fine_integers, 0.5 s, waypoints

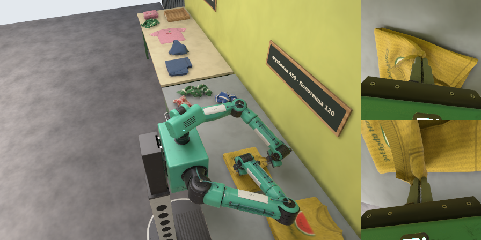R 402 6 906, -1 38 -93, 0 -93 -38, 4. L 620 5 909, -3 38 -93, -2 -93 -38, 2. Base. Camera -111 -913 2297, 13 73 -68, 97 -23 -6
40181,645,90552,-27555,34,131,407,62021,501,90880,-27529,137,431,234,0,0,0

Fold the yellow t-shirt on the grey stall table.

40053,-3584,86254,-25729,43,125,238,61953,-3549,86530,-25772,-3,20,212,-2,-27,-3
